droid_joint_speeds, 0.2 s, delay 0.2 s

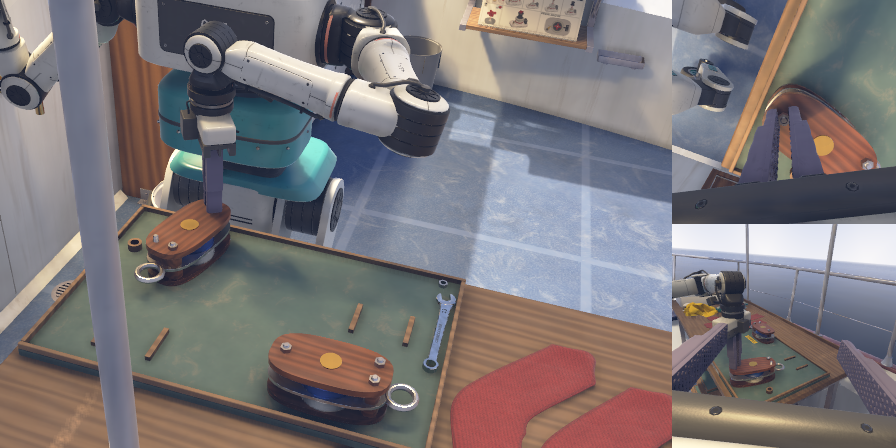R joints -4 40 80 138 -45 89 -5, 252 -279 332, 60 80 -7, 79 -60 -7, 128. L joints 91 28 -79 121 -83 100 -144, 336 73 85, 0 0 -100, 84 54 0, 12. Torso joints 296. Base. Camera 1278 471 770, -80 -17 -58, -26 96 8

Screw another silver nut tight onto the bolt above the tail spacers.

[0.00, 0.00, 0.00, 0.00, 0.00, 0.00, 0.00, 0.00, 0.00, 0.00, 0.00, 0.00, 0.00, 0.00, -0.01, 0.79, 0.000, 0.000, 0.000, 0.00]
